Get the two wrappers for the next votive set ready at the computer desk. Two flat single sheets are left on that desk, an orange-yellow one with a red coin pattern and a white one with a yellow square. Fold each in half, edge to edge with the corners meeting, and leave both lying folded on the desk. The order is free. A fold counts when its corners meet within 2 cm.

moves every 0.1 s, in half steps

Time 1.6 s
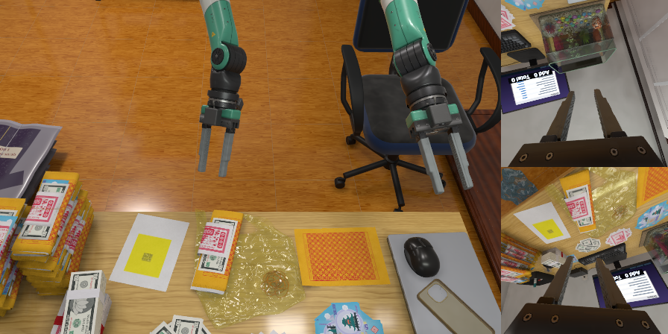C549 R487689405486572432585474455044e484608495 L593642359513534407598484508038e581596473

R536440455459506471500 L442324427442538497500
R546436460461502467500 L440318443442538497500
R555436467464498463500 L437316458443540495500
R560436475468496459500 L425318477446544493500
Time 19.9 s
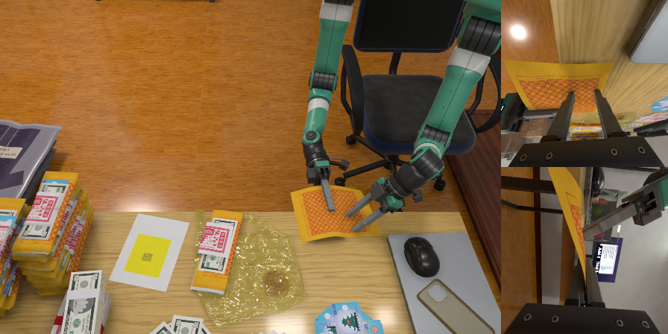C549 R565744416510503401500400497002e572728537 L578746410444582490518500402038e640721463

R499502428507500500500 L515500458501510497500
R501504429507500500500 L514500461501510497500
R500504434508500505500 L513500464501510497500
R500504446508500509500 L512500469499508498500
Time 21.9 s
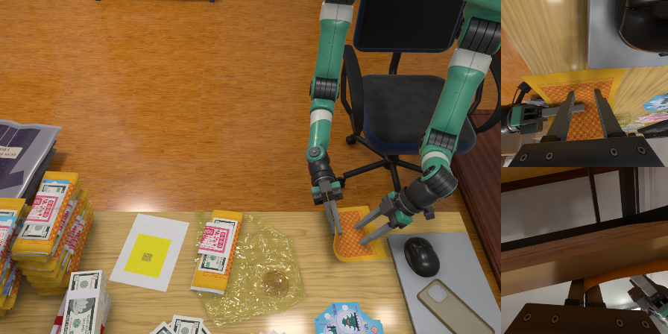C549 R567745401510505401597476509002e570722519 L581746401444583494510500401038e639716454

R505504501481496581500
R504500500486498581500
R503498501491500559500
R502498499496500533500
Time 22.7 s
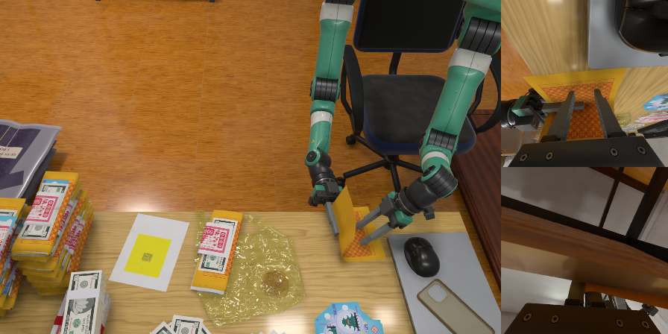C549 R568745401510501401597521510002e570722518 L581746401444583494510500401038e639716454

R499502503499500503500 L530476510500500504500
R501500502499500510500 L554454507499500510500
R504500502497500523500 L571436501499500517500
R504498502497500534500 L574424499498500520500
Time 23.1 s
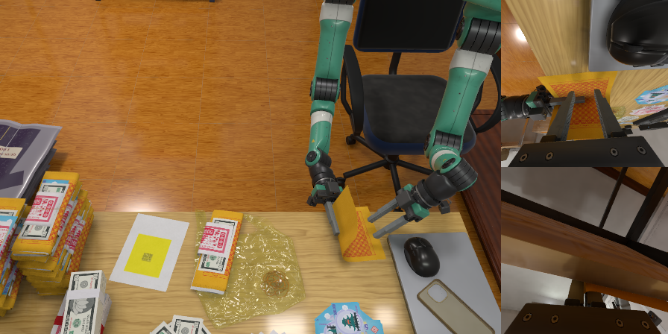C549 R568745401511501401595528510002e570722518 L591738402439579493510500401038e643718455

R505498501496500544500 L566420500500500519500
R507496503496500559500 L546428503499500514500
R508496502494500571500 L527442502500500512500
R511498503492500580500 L512464504501502509500
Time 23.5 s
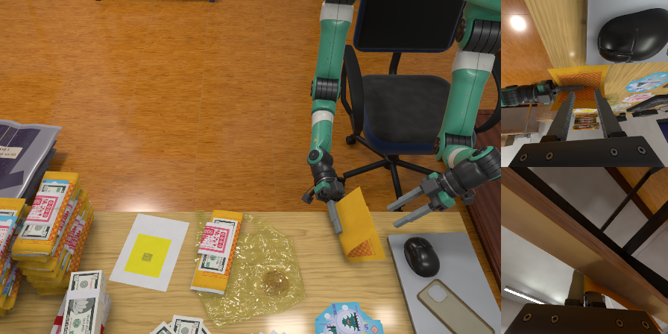C549 R570744401510501401580559509002e570722519 L598726402432573493511500401038e649717453

R511498503491500582500
R511500503494500583500
R511502503494500583500 L500500500500500500500
R511504503493500581500
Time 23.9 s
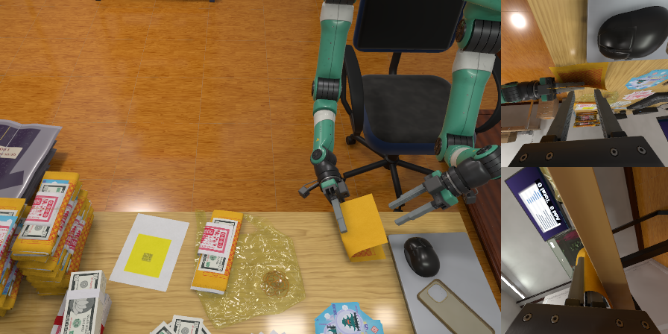C549 R572743401510501401543590505002e571722520 L599725403431572493510500400038e650717452

R511504503493498577500
R509506504493498570500
R507506503496500559500
R504504502498500539500
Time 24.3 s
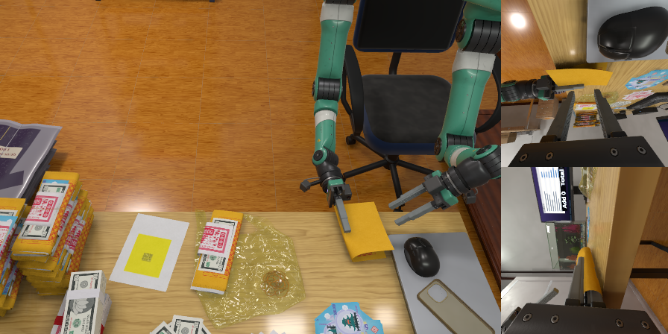C549 R573744401510501401505600501002e572722520 L599725403431572493510500401038e650717452

hold
hold
hold
L480518498500500493500
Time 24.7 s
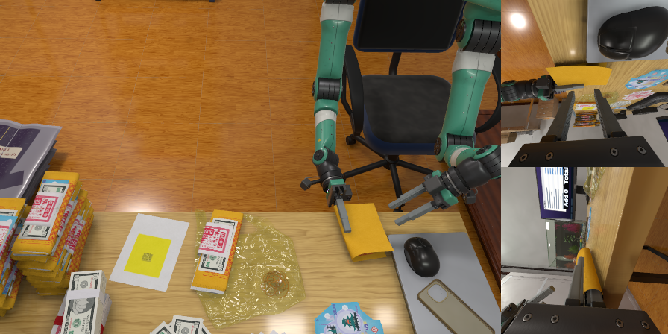C549 R574744401510501401500600501002e572723520 L599725403431572493510500401038e650717452

L460538496501500486500
L444552496502500480500
L442556497501500478500
L450554498500500481500
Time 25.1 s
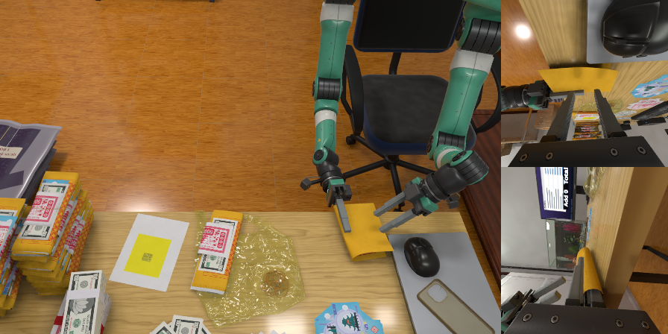C549 R573744401510501401500600501002e572723520 L590734402440580494510500400038e644716452

L458554497500500484500
L470550497501498490500
L483546499
L493542500
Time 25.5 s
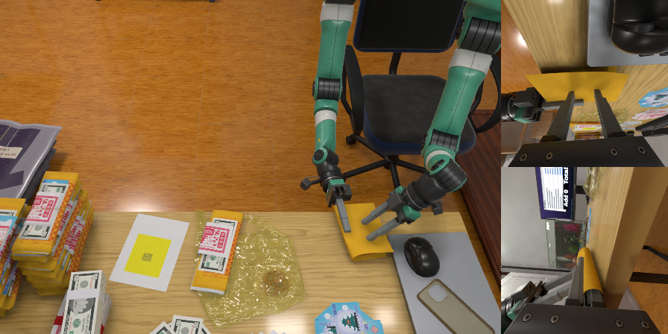C549 R573744401510501401500600501002e572723520 L585742401445583495510501401038e640716453

L498538501
L498530501
L500524500
L500514500
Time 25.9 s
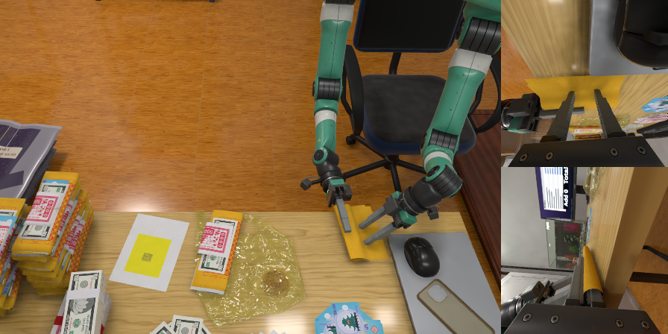C549 R574744401510501401500600501002e572723520 L584747401444583494510500401038e641717455

hold
hold
R498498501500500500511
R498494501503500501500
R501492502
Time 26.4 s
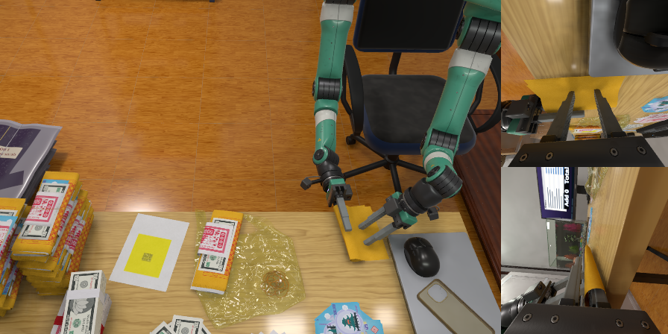C549 R574743401510501401500600501012e572723520 L584747401444582494510500401038e641717456

R499496503504500500500
hold
R499496505
R498498520
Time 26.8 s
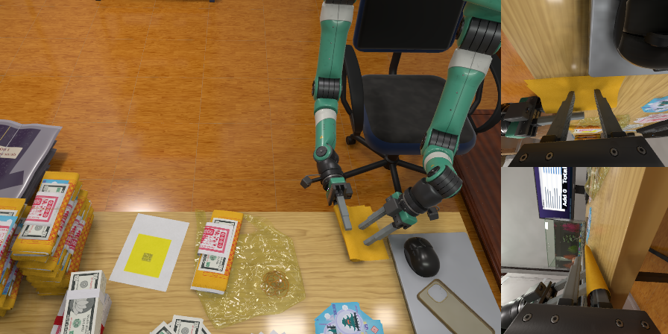C549 R573743401510503401500600503013e572723521 L584747401444583494510500401038e641717455

R497498542
R494500571
R492500591
R492500603
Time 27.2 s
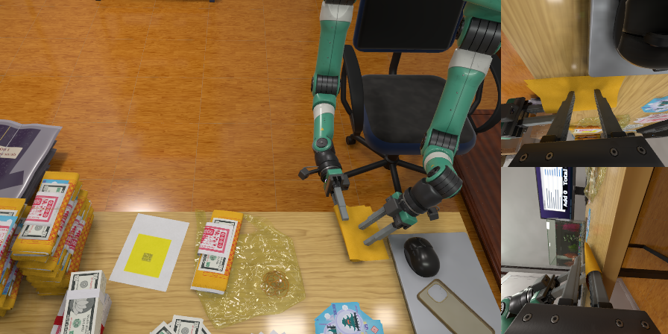C549 R572743411510504401500600504013e573727532 L584747401444583494510500401038e641717455

R492498603
R494498590
R494496571
R498496543
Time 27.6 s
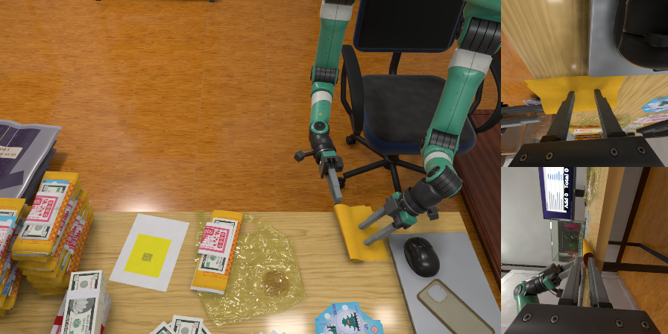C549 R571743427510504401500600504013e574729548 L584747401444582494510500401038e641717455

hold
hold
R500500500
R500500500
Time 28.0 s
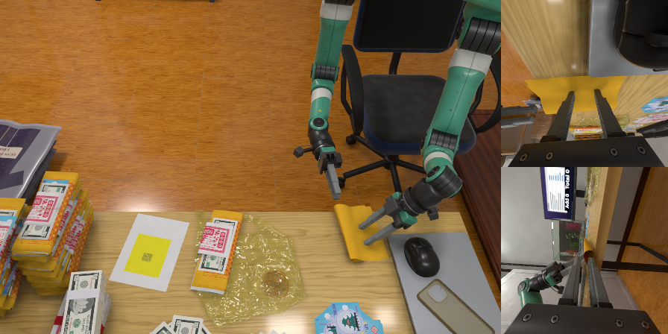C549 R571743430510503401500600503013e575729550 L584747401444583494510500401038e641717455

R500496500500500500540
R493474497500500500540
R488450496500498500540
R480430494500498500540
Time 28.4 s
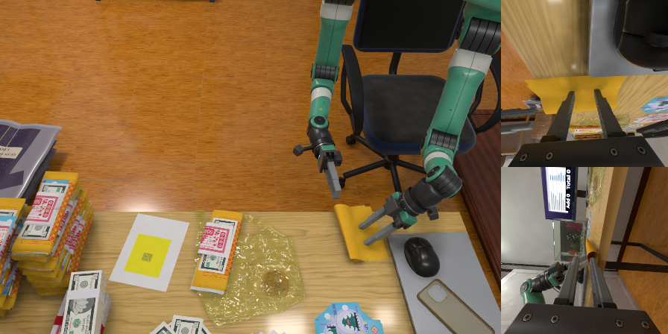C549 R570739429511503401500600503027e575729550 L584747401444583494510500401038e641717455

R478426495500498500540
R478426495500498500539
R481430488
R492450456500498500500
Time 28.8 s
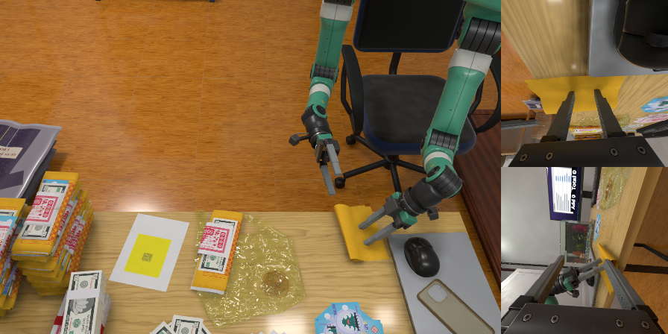C549 R566726428512503401499600503080e574729548 L584747401444582494510500401038e641717455

R502474419
R511494391
R513502382
R513504382
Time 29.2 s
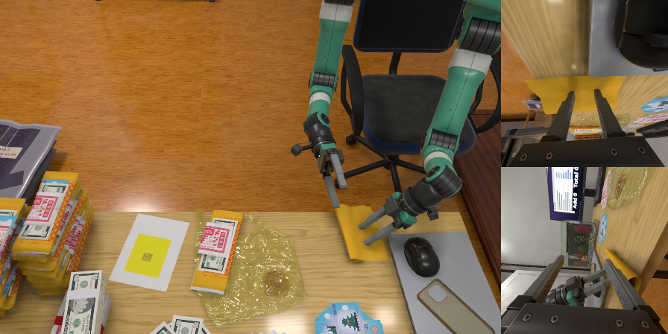C549 R567723412513503401499600503080e571727533 L584747401444583494511500401038e641717456

R514504384
R513506390
R513512401
R509526429
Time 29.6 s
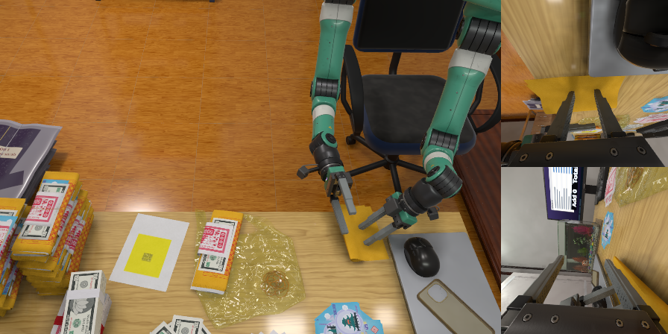C549 R570723393513503401500600503080e570720515 L584747401444583494511500401038e641717456

R505540457
R501550483
R499548494
R500542500
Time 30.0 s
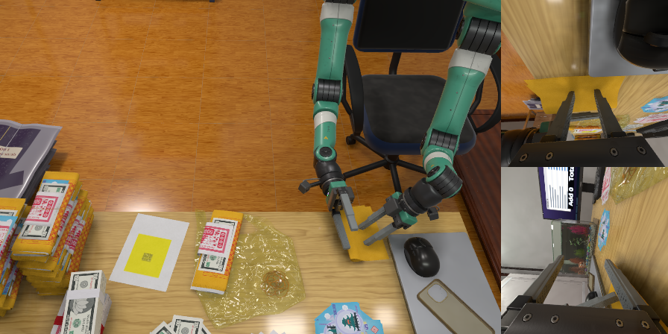C549 R570730387513503401500600503080e569716508 L584747401444583494510500401038e641717455

R500532500
hold
R503508505
R502486508
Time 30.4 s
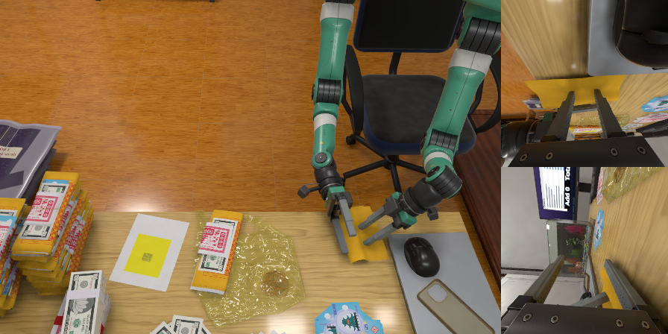C549 R570734387513504401499600504079e569715506 L584747401444582494511500401038e641717455

R503468512
R508466533
R515474552
R522486566
